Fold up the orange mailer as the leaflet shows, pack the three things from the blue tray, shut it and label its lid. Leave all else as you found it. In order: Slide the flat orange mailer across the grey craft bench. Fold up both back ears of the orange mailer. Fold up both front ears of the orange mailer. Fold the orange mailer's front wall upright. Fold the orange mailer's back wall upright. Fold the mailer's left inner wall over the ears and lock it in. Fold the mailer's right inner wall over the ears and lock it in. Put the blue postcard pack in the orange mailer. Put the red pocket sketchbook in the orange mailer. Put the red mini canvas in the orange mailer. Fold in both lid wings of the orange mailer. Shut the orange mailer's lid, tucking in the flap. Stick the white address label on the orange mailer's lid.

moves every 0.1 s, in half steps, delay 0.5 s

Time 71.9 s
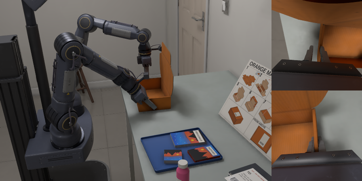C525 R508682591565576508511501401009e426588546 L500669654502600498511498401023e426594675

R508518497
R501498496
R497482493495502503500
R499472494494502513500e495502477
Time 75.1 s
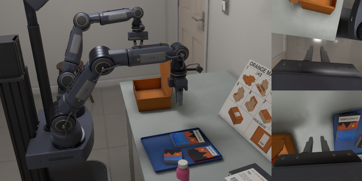C525 R533662559500600500514500401024e455603544 L490648693499598478402494480022e414596693

hold
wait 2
B500497500
B501486498
B503471495
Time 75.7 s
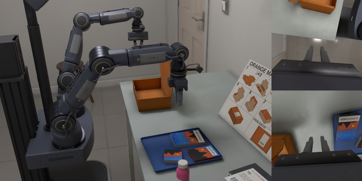C525 R533662559500600500514500401024e455603544 L490648693499598479402494480022e414596692

B504457492
B505450491
B505451492
B504462494
B502478496
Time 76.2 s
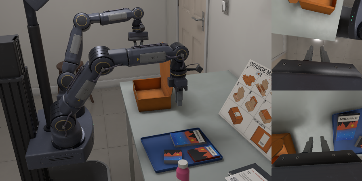C525 R533662558500600499514499401024e456603542 L491648692499598478402494480022e414596690

hold
hold
hold
hold
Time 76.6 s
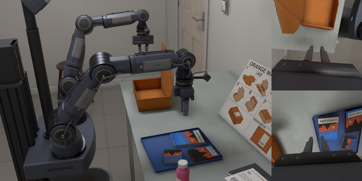C525 R536662537500600500512500401024e459603522 L497648672498598479402494482022e421596671

hold
hold
hold
R498498500 L498498500
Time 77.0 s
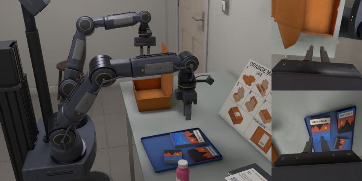C525 R537662529500600500511500401024e459603516 L499648664498598479402494483022e423596665

R498490500e502492500 L498490500e502492500
R498474500e502476500 L498474500e502476500
R498458500e502462500 L498458500e502462500
R498446500e502458502 L498446500e504456500
R498446500e502458502 L498446500e504458498
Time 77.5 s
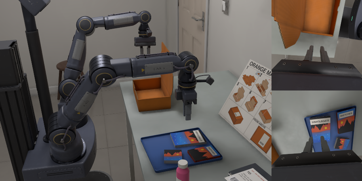C525 R537662528500600500511500401024e459603516 L499648664498598479402494483022e423596665

R498450500e502458502 L498450498e504458498
R498456500e504460500 L498456500e502458500
R498458500e504460500 L498460500e502460500
R498466500e504462500 L498466500e502460502
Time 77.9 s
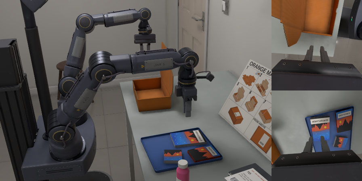C525 R537657528500600500511500401024e459598516 L499643664498598479402495483022e423591665

R498480500e502470500 L498480500e502468502
hold
R498500498
hold
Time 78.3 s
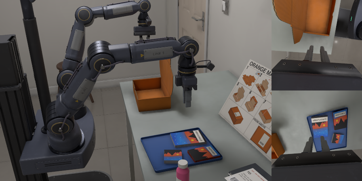C525 R537646528500600500511500401024e459589516 L499633664498598479402494483022e423582665

hold
R497530494500500500540
R497564488500498500540
R498582484500498500540
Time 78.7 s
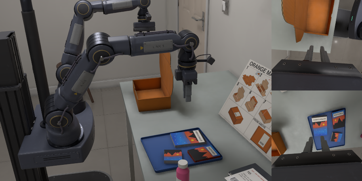C525 R537642528500600500511500401024e459582516 L499628664498598479402494483022e423576665

R496578485500498500540
R496578485500498500540
R495572487500496498540
R497544492500498498540
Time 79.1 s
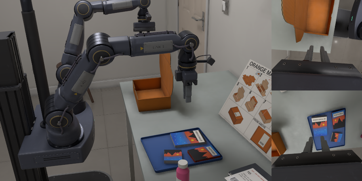C525 R537642528500600500511500401024e459583515 L499628664498598479402494483022e423576665

R496514496500500500540
R498498500500500500528
hold
hold
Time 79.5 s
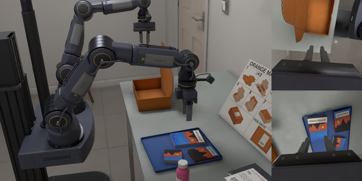C525 R537662525499600500512500401054e461585513 L499628664498598479402494483022e423576665

hold
hold
R502524496500502500495
R505550493
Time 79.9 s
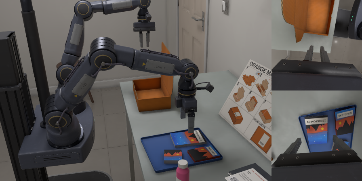C525 R536668524500600500513500401110e462586512 L499628664498598479402494483022e423576665

R505562491
R501554494500500500495
R498540498500500498495
R498526500
R498510498
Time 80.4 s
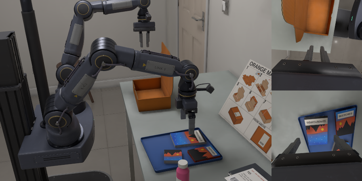C525 R537671523500600500513500401110e463586512 L499628664498598479402495483022e423576665

R500502498
hold
R498500498
R498504498
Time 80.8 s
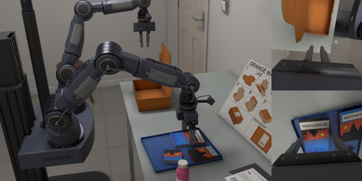C525 R537681522500600500513500401100e466590512 L499628664498598479402494483022e423576665

R498508498
hold
hold
hold
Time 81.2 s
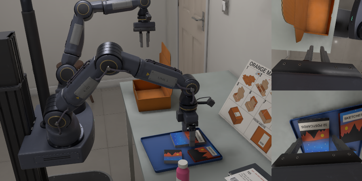C525 R538682522500600500513500401100e467590512 L499628664498598479402494483022e423576665

R498498500500500500495
hold
hold
R500498500500500500495
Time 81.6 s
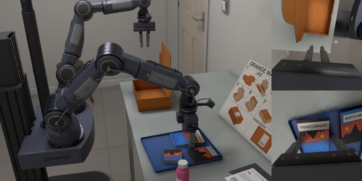C525 R538684522500600500513500401100e467591512 L499628664498598479402494483022e423576665

R500500500500500500495
R498500500500500500495
R498498500500500500495
hold
R496472504500498500500
R493426509500496500495
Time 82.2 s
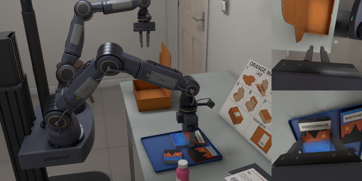C525 R538684522500600500513500401092e467591512 L499628664498598479402494483022e423576665

R478408534500484500500
R458432568500466500500
R443460594500454500500
R438474602500448500500
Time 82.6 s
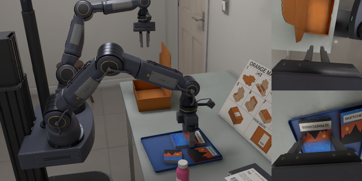C525 R538684522500600500513500401089e467591512 L499628664498598479402494483022e423576665

R436478601502448502500
R434480603500448502500
R436480601500450500500
R436480605500448500500
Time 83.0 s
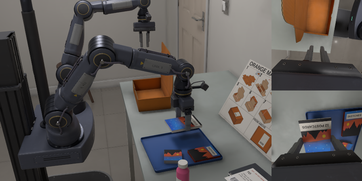C525 R532669532500600500529500404089e461584513 L499628664498598479402494483022e423576665

R440480602502448500500
R444482604502448500500
R455486612500448500500
R473492616500452500500
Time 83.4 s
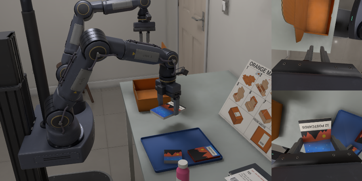C525 R518664554500600500563500422089e455579517 L499628664498598479402494483022e423576665

R486498621500452502500
R494500620500454500500
R496502620502452500500 L498498498
R496502618502454500500
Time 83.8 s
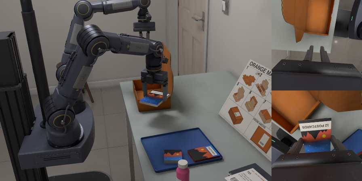C525 R506661576500600500587500451089e453577522 L499628664498598479402494483022e423576665

R496526600502460498500
R496564570500472498500
R498590536500484498500
R498592514e530538518
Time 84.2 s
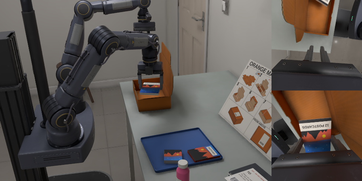C525 R504660598499600499598500480089e460582537 L499628664498598479402494483022e423576665

R500570498502500500500e524528505
R498546496
R498526498
hold
